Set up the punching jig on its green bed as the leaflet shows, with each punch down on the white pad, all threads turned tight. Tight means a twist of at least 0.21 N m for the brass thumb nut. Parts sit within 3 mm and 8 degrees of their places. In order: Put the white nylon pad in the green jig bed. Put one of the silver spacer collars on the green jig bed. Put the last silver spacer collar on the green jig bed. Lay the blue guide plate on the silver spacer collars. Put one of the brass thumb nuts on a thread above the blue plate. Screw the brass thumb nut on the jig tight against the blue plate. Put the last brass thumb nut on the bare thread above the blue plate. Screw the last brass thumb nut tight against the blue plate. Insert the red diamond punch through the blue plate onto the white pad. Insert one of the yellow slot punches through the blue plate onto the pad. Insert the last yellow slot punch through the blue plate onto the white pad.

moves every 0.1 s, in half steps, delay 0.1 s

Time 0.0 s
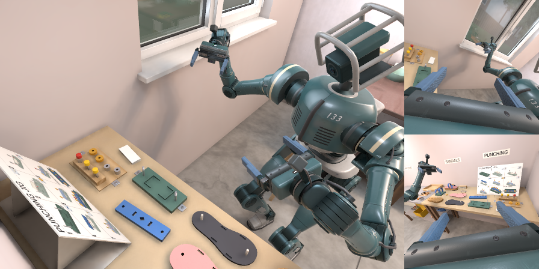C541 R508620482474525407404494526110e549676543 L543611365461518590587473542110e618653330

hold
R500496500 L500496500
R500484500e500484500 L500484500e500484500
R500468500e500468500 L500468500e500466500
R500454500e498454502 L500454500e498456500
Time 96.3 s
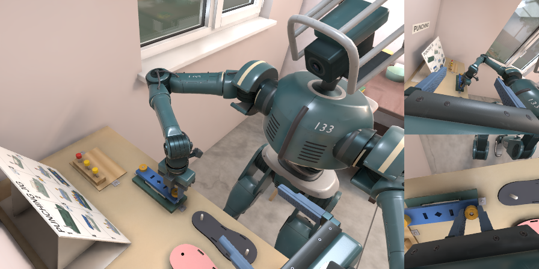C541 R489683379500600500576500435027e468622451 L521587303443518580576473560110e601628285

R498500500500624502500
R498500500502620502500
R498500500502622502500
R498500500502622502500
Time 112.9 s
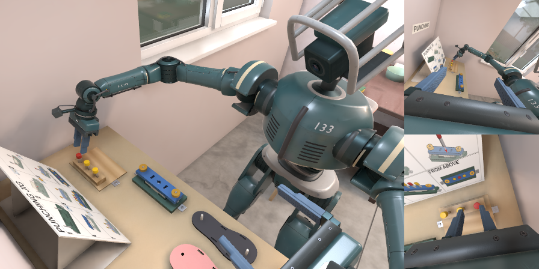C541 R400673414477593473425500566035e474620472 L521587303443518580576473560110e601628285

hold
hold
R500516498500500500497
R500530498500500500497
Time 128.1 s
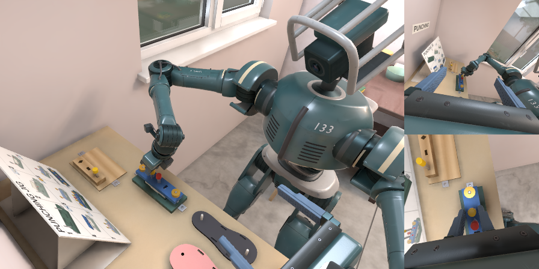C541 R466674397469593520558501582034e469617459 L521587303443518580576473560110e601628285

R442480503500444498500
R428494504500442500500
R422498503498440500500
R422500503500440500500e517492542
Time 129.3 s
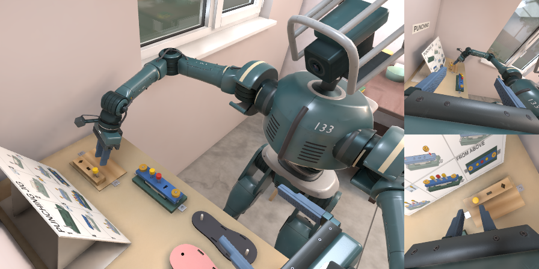C541 R422670399473594477437501578034e475613476 L521587303443518580576473560110e601628285

R484512500500476502500
hold
hold
hold
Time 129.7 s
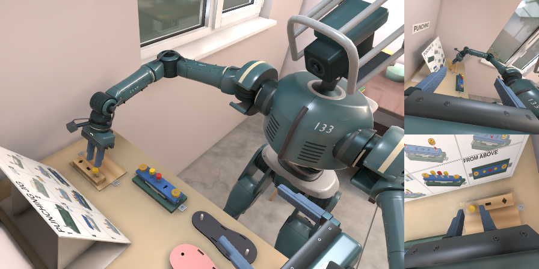C541 R417673399478594472422500563034e474615474 L521587303443518580576473560110e601628285

R500514498
R500528496
R500534496
R500530498
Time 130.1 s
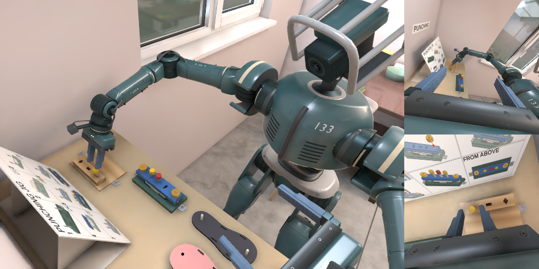C541 R417676398477593472422500563034e474615474 L521587303443518580576473560110e601628285

R498526498
R498524498
R498520498
R500518498
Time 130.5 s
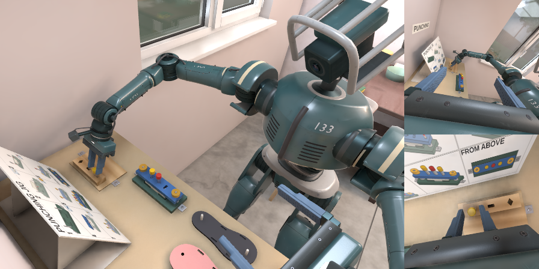C541 R417682398478593472422500563034e473617472 L521587303443518580576473560110e601628285

R500512498
hold
hold
hold
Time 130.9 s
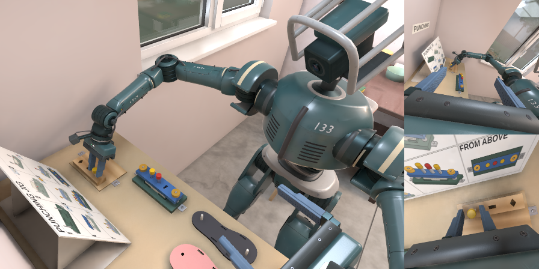C541 R417685398477593473422500563034e473618472 L521587303443518580576473560110e601628285

R500500500500502500465
hold
hold
hold
hold
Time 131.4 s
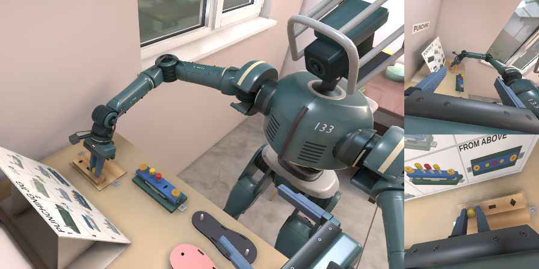C541 R417685398477593473423500564019e473618472 L521587303443518580576473560110e601628285

hold
R500490500
R500472500
R500450500500506500500
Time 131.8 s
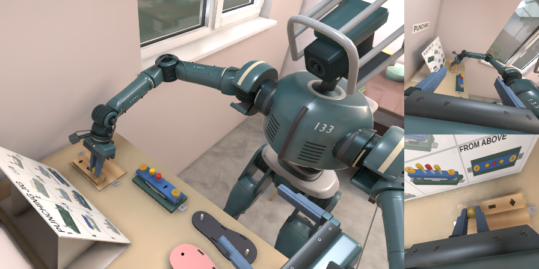C541 R417683398477594473423500564018e473618472 L521587303443518580576473560110e601628285

R500438502502516498500
R502424502500532498500
R506410501500546500500e498472502
R532420496502554500500e500474500
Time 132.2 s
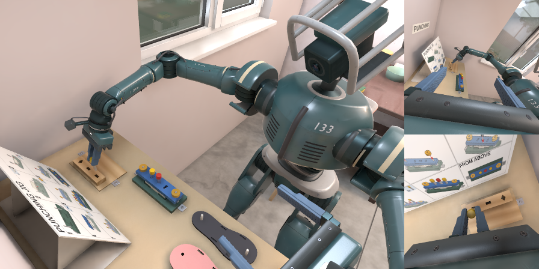C541 R417669398474594477435501576018e473614473 L521587303443518580576473560110e601628285

R567452488502556500500e500484500
R592482481500556500500e500492498
R602496480500556500500
R606500480500554500500
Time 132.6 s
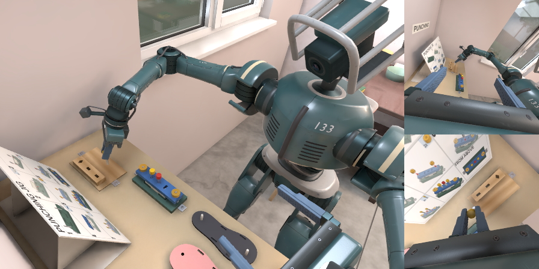C541 R429660396467593488465500594018e473610473 L521587303443518580576473560110e602628285

R608500479500554498500
R610502479502554498500
R610502477502554498500
R610502477500556500500
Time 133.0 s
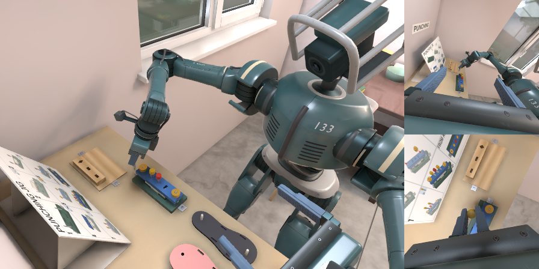C541 R455659391464593503510500600018e471610466 L521587304443518580576473560110e601628285

R610504479500556500500e485494419
R595518483500552498500e489486423
R561538489502548498500e493498438
R532552496500540498500e498514462
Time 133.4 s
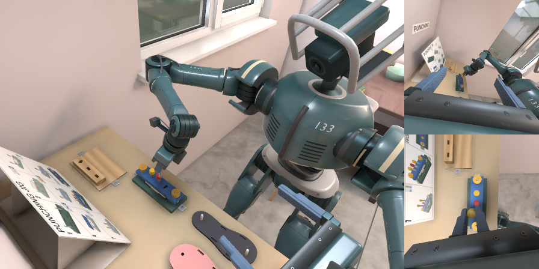C541 R476662387468593516547501588018e467609450 L521587303443518580576473560110e602628285

R512552501500530500500
R504536502500520500500
R500516500
hold
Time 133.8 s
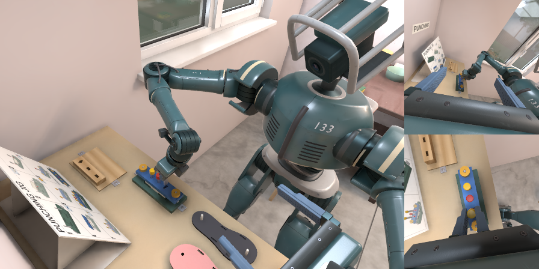C541 R479671387472593522563501577018e467612444 L521587303443518580576473560110e602628285

R500500500
hold
R500502500
R500508500
R500512500
R500512500
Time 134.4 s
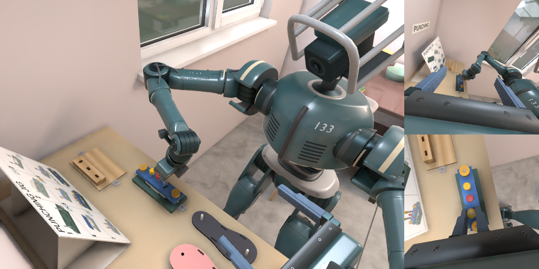C541 R479672387472593522563501577018e467613444 L521587303443518580576473560110e602628285

R500510500
R500510500
R500514498
R500522498
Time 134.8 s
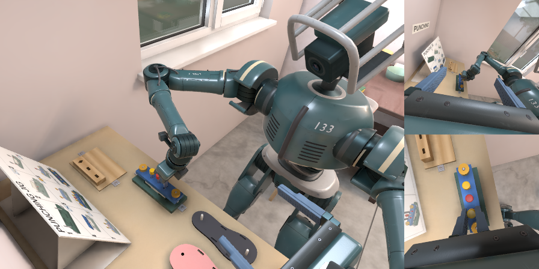C541 R479674387472593522563500577018e467614444 L521587303443518580576473560110e602628285

R500524500
R502520500
R500512500
hold
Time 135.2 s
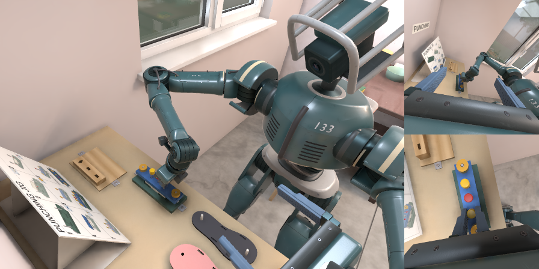C541 R479679387472593522563500577018e467616443 L521587303443518580576473560110e602628285

R500502500
hold
hold
R500502500500500498511
hold
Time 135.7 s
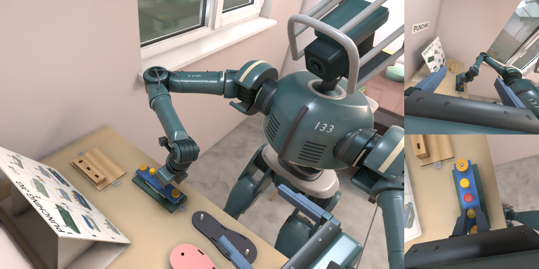C541 R479679387472593522563501577018e467616443 L521587303443518580576473560110e602628285

hold
R500500500
R500490500
R500474500
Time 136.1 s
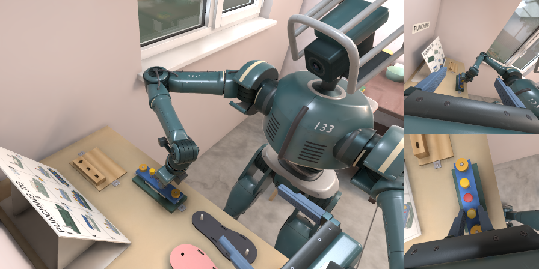C541 R479679387473594522563500577028e467617444 L521587303443518580576473560110e602628285

R502454498500500500540
R507436495500500500540
R513424490500500500536e499452488 Le498500500
R517418486e502426482
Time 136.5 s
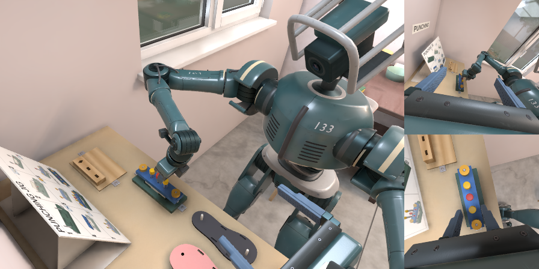C541 R480668386473594522563500577047e467613444 L521587303443518580576473560110e602628285

R518420486e508414479
R517428486e512418482
R513446490e513436488
R509464493e509458493
